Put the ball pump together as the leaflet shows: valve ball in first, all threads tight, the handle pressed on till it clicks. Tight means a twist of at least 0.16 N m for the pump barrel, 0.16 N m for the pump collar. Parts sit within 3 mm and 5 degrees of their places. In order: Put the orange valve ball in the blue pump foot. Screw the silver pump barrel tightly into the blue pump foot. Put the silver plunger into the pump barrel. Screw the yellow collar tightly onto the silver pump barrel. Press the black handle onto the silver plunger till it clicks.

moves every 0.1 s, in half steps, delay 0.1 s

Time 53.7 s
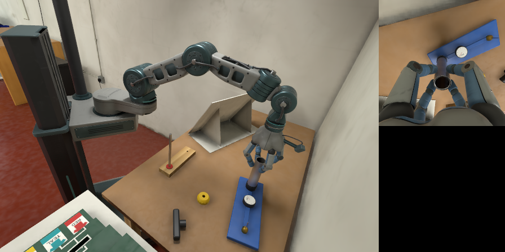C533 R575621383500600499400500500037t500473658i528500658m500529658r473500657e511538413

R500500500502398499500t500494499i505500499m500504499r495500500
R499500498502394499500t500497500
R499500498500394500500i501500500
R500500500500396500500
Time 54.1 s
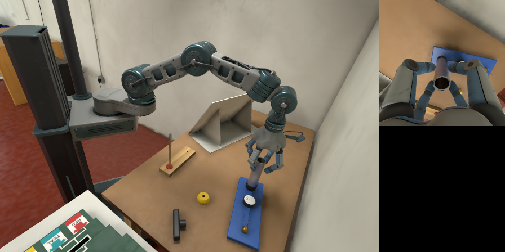C533 R575621383500600500426500433048t500466657i533500657m500533657r467500657e511538412

R501500502500396500500t500501500
R500500500500394500500e494502487
R498500501500394500500
R497498499501394502500
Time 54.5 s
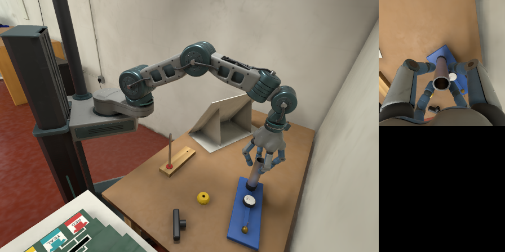C533 R575621383500600500494500400047t500467658i533500657m500533657r467500657e510537410

R500498500501396502500
R501500502500396500500t500505500i495500500m500496500r505500500
R500500500500394500500
R500500500500402500500t500505500i495500500m500496500r505500500
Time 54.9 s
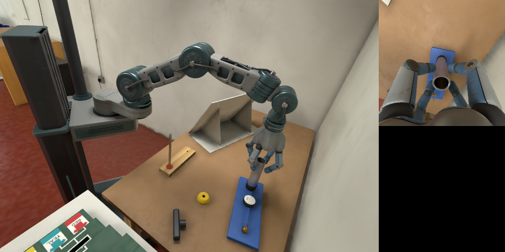C533 R575621383500600500565500424043t500470658i531500657m500532657r469500657e509538408

R500500500500438500500t500505500i495500500m500496500r505500500
Rt500505500i495500500m500496500r505500500
Rt500500499i495500500m500496500r500500501
R502500499t500499499i501500500m500496500r499500500
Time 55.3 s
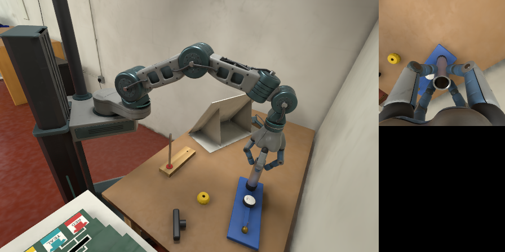C533 R574621383500600500589500454034t500474658i526500658m500527657r473500658e509538407

Rt500505498i496500498m500498499r505500498
R500500500500508500500t500510497i491500496m500494497r511500495
R500500500500542500500t500511497i488500495m500492496r512500495
R500500500500580500500m500491496e500500500
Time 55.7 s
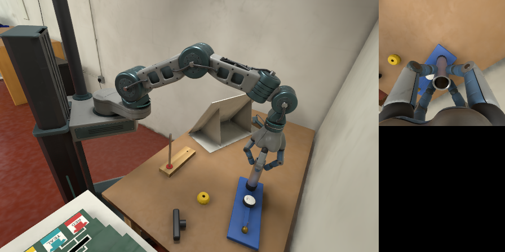C533 R575621383500600500586500448032t500474657i525500657m500526657r474500657e509538407

R502500499500600500500i488500495m500490496r512500495
R502500499500602500500t500511495i487500494m500488495r514500494
R500500500500604500500t500512495i485500494m500487495r515500494
R500500500499604498500m500487494
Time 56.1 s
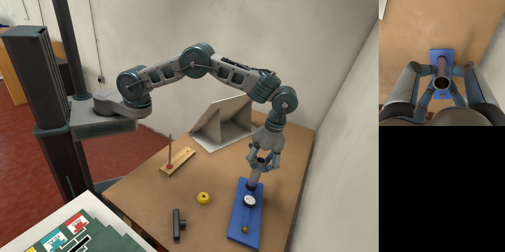C533 R575621383499600500531500405031t500475658i524500657m500525657r474500657e509538408

R500500500497602499500
R500500500498600501500
R500500500500590500500
R500500500500576500500
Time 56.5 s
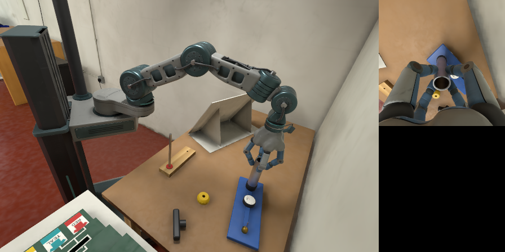C533 R575621383500600500459499409031t500475658i524500657m500526657r474500657e510538410

R500500500500570500500
R500500500500564500500
R500500500499542498500
R497500499
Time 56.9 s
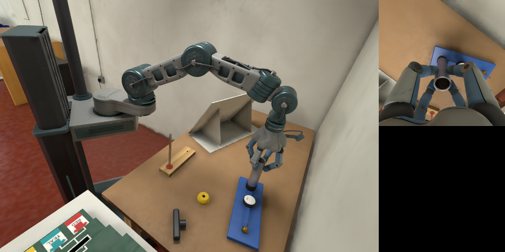C533 R575621384500600500422500437031t500477657i524500657m500527657r474500657e511538412

Rt500508497i485500493m500484494r516500493
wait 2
R500500500
R502500499500500500500t500506497i488500495m500488495r512500495
Rt500502499i496500498m500496498r504500498
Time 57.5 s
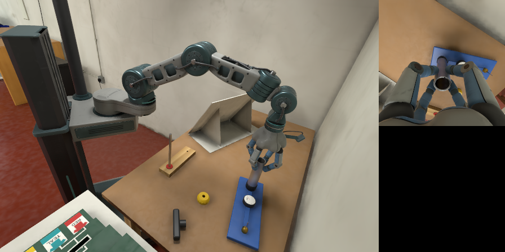C533 R575621384500600500420500440031t500477657i524500657m500527657r474500657e511538412

Rt500499500i501500500m500501500r499500500
Rt500497500i503500500m500503500r497500500
Rt500496500i504500500m500504500r497500500
Rm500503500
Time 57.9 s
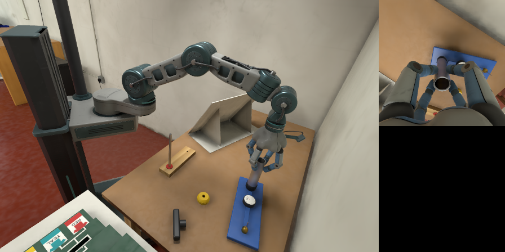C533 R575621383500600500420500440036t500475657i526500657m500530657r471500658e511538412

R501500502m500499500
Rt500498500i502500500
R501498502t500493500i506500500m500503500r495500500
R500490500t500490500i509500500m500508500r492500500
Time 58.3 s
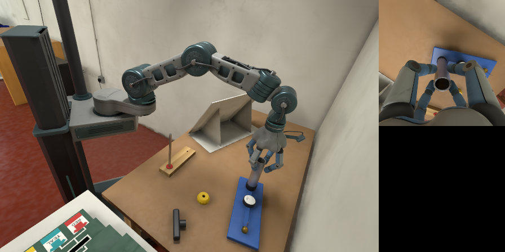C533 R575621384500600500420500440040t500471657i530500657m500530657r470500658e511538412

R500476500
R500454500e490484495
R500440500499498498500
R497450499
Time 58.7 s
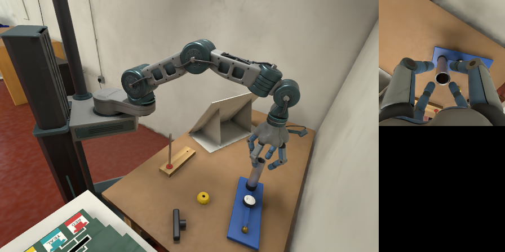C533 R575614384501600499420500440056t500462657i538500657m500538657r462500658e510536412

R499470503500498500500
R501488502
R500496500
hold
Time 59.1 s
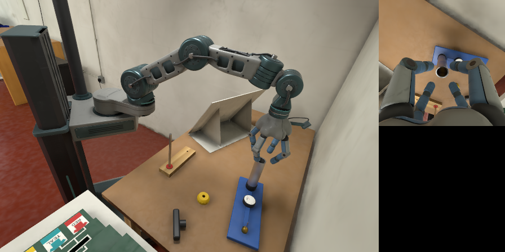C533 R575609384501600499421501439057t500462657i538500657m500538657r462500658e509533412

hold
Ri501500500r499500500
Rt500492503i513500503m500508503r488500503
Rt500477505i537500504m500526505r463500504
Rt500458503i569500491m500538503r431500491
Rt500458498i563500484m500545497r437500484
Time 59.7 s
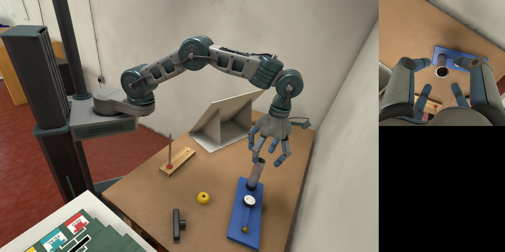C533 R575609384501600499421500439089t500445662i562500662m500554662r438500662e509534412

Rt500472496i547500478m500533495r453500478
Rt500485496
Rt500494498i513500490r487500490
hold
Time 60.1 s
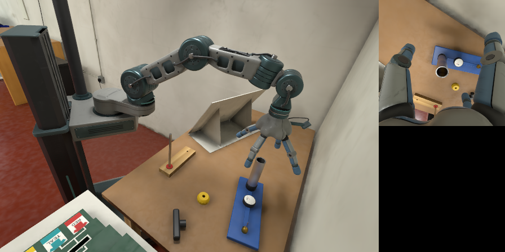C533 R575609384501600499421500439160t500408658i620500642m500592658r381500642e509534412

R496498501499496498500m500499500
R480492504497484492500t500504501i498500501m500494502r501500501
R461486509493468485500t500504500i500500499m500496500r499500499
R444484515486454477500t500508501i500500499m500495501
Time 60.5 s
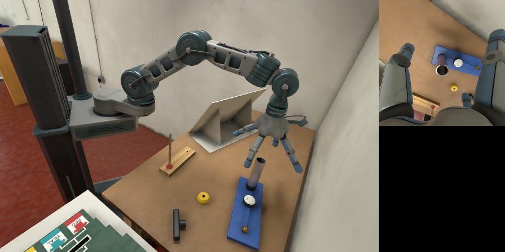C533 R573608384505600498426502432160t500409658i623500639m500590658r377500639e506530413

R436486517480444473500t500508503i498500502m500486504r502500502
R429488520474434473500t500505499i501500500m500495499r499500500
R418488521463420472500t500507498m500494498
R411488523454408475500t500506498m500496497
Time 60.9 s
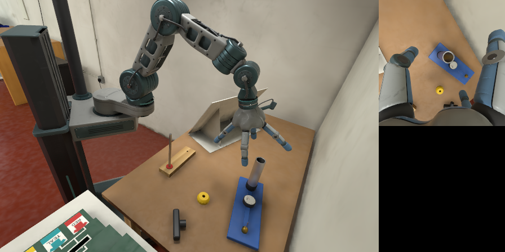C533 R560605387528595489464500407144t500418659i623500639m500581660r377500639e486511419

R411488523448406484500t500510499m500492498
R417492521446408495500t500511500m500490500e388482518
R420494520444410504500t500512500m500489500
R430494517450420508500t500512500m500488500e408500503
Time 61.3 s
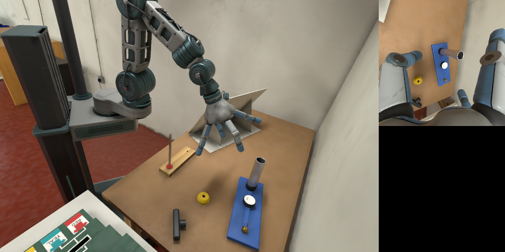C533 R542602392549585481529464411122t500431658i624500638m500572658r376500638e460503425

R449494513463442510500t500512500m500489500e429502477
R467496509474460511500t500512500m500489500e448500456
R472498505480468509500t500512500m500488500e460500454
R473498507482470508500t500512500m500488500e464500461
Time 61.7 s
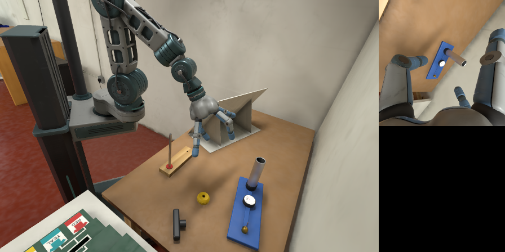C533 R532600394552583479562446443093t500446658i624500638m500558658r376500638e443503422

R470496510478466511500t500512500m500488500e464500468
R454494513468446519500t500512500m500488500e451500466
R436494517458424527500t500506500m500487500e435502463
R424494519456412532500t500506500m500493500e432502461
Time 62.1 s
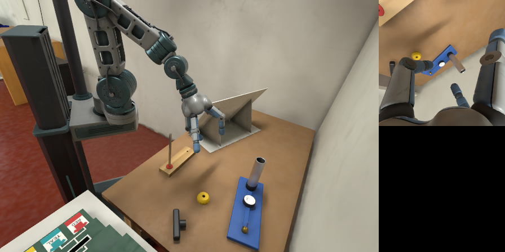C533 R524600396550584479581446479063t500461658i624500638m500543658r376500638e434503414

R422494520457410535500t500503500m500494500e436500466
R420494520460410537500t500504499m500495499e441498475
R417498523464408537500t500507498i497500503m500489497r503500503e443498487
R413504525468410536500t500499500i500500499m500499500r500500499e442498496
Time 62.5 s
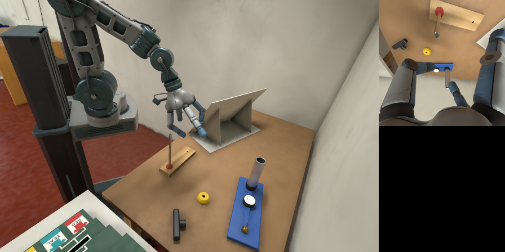C533 R507598400541589482582472550050t500466657i624500638m500535657r376500638e420503407

R413510523472416530500t500498501e444498504
R432518518482436523500i501500499r499500499e460498507
R456522513490458514500e482500508
R481518506494478508500
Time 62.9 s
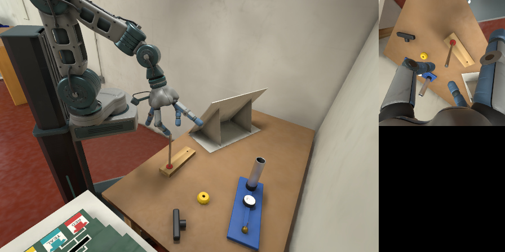C533 R490601404533593486546498589050t500466658i624500638m500534657r376500638e409503407

hold
hold
hold
hold
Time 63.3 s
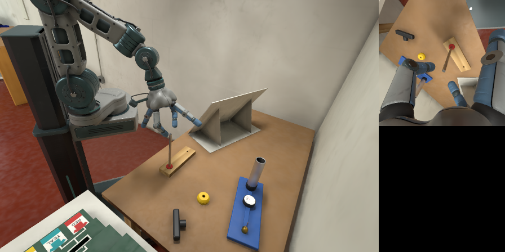C533 R489603405531594486540500592050t500465658i624500638m500535658r376500638e408503407

R500514500m500499500
R500528500t500506500m500495500e516500511
R500536500
R498538501t500506500m500490500
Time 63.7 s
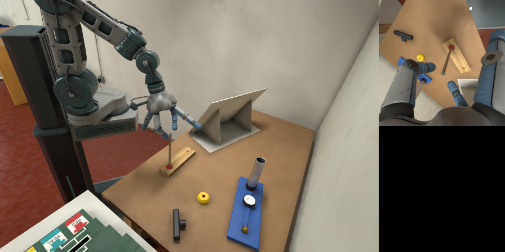C533 R489606405531594486541500591044t500469658i624500638m500532658r376500638e410503408

R500536500t500506500m500495500
R502530499t500506500m500495500e518506511
R500518500t500503499m500496499e509504509
Rt500507497i496500503m500488496r504500503
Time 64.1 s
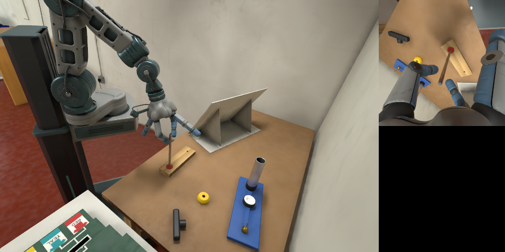C533 R489614405531594486541500591030t500476658i624500638m500525658r376500638e416503410

Rt500503499i499500500m500497499r501500500
Rt500505498i497500503m500494497r503500503
Rt500501502i503500498m500499502r497500498
Rt500501502m500500502
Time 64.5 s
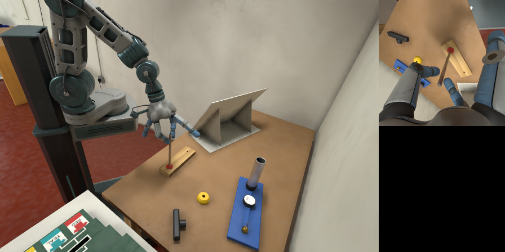C533 R489614405531594486541500591017t500481655i622500640m500518655r378500640e416504410

R500500500t500502501m500500502
Rt500505500m500497501
Rt500505500m500496500
Rt500504500m500495500
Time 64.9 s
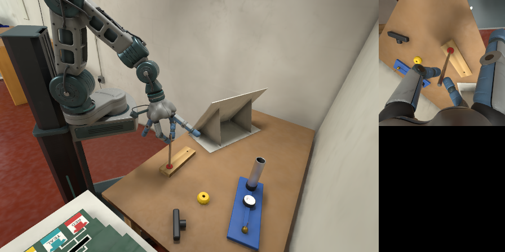C533 R489614405531594486541500591013t500485657i624500638m500517657r376500638e416504410

Rt500505500m500495500
Rt500505500m500495500
Rt500502499m500496498
Rt500506496i497500502m500489494r503500502
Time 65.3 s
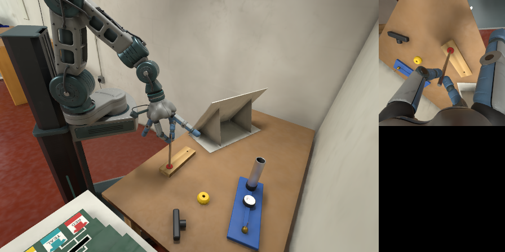C533 R489614405531594486541500591006t500488658i624500638m500514658r376500638e416504410

Rt500510493i494500505m500483489r506500505
Rt500511493i493500506m500482489r507500506
Rt500512494i493500505r507500505
Ri493500505r507500505
Rt500511494i493500505r507500505
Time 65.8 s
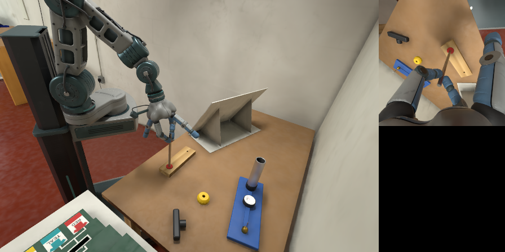C533 R489614405531594486541500591004t500489657i617500644m500512657r383500644e416504410

Ri493500505r507500505
Ri493500505r507500505
R500496500i493500504r507500504
R500480500i493500504r507500504
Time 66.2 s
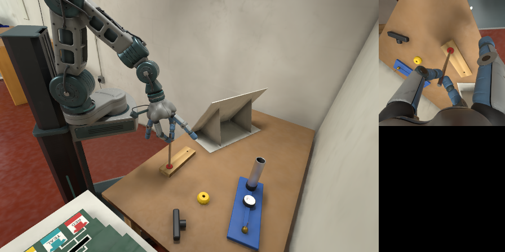C533 R489614405531594486541500591004t500489657i608500650m500512657r392500650e416504410

R500460500i493500504r507500504
R508438499i493500503r507500503
R522422495500498500500
R549416488
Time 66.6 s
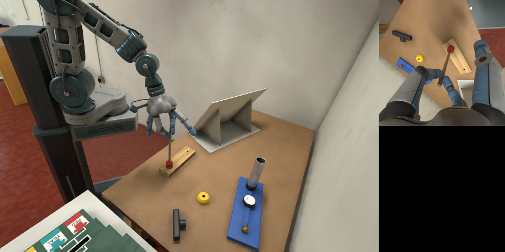C533 R489606405532594486541500591004t500489657i600500655m500512657r400500655e411503410

R574418482500498500500
R596426477500498500500
R605436473500498500500
R609446472500496500500
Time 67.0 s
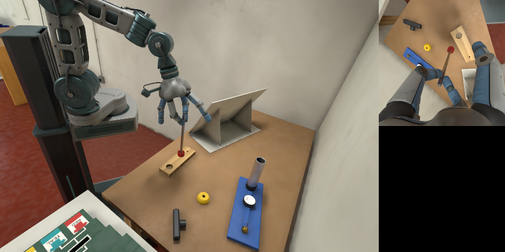C533 R503589401532594487539500592004t500489657i597500655m500512657r403500655e415503408

R613452471
R614458470497498499500
R615462472497496499500
R617466472e608528494
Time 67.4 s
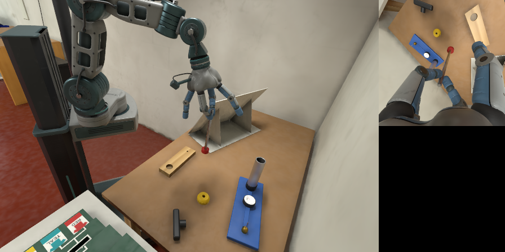C533 R527578395531594488537500593004t500489657i597500655m500512657r403500655e436505407

R619470471499498496500e609534493
R618474469499498496500e614536494
R617478472499496498500e612540494
R606484475e611542497
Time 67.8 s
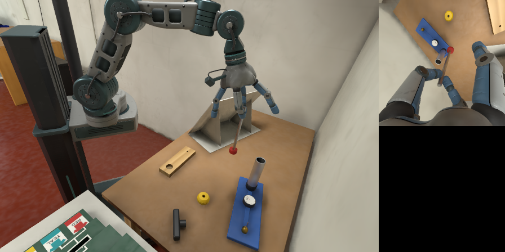C533 R552571389531594489534500594004t500489657i597500655m500512657r403500655e460512406

R589490477
R566496484499500496500
R545504489
R522502495
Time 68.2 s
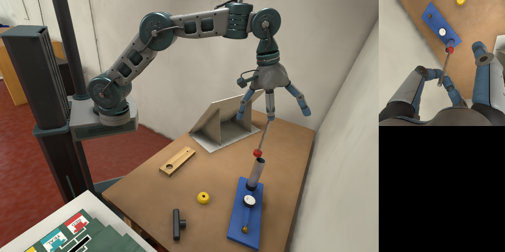C533 R571569384531594490533500594004t500489657i597500655m500512657r403500655e481520405

hold
hold
hold
hold
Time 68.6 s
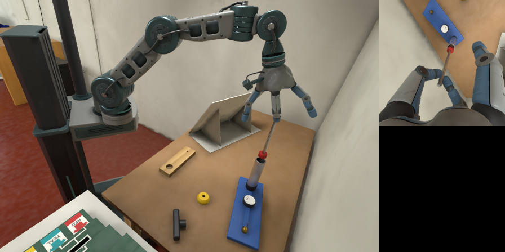C533 R574570384532594489533500594004t500489657i597500655m500512657r403500655e483521405

R500500500
hold
hold
hold
R500502500
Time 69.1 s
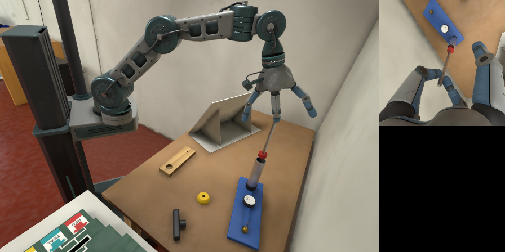C533 R574570384532594489533500594004t500489657i597500655m500512657r403500655e483521405

R500506500
R499510498
R499510498
R500510500
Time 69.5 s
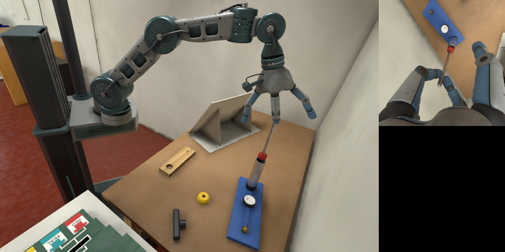C533 R574571383532594489533500594004t500489657i597500655m500512657r403500655e483521405

R501510502
R499510503
R498510501
R499510498
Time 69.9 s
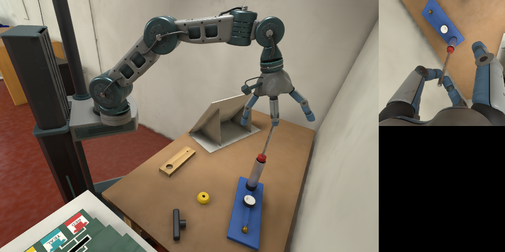C533 R574574384532594489533500594004t500489657i597500655m500512657r403500655e483521405

R500510500
R500508500
hold
hold
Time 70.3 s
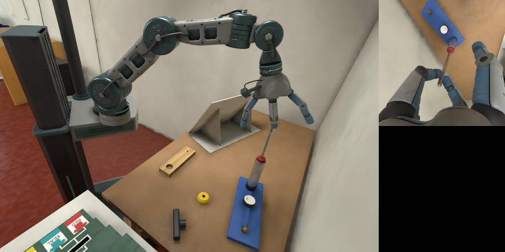C533 R574576383532594489533500594004t500489657i597500655m500512657r403500655e482522404

hold
R501514502
R501530502
R500538500
R499538498
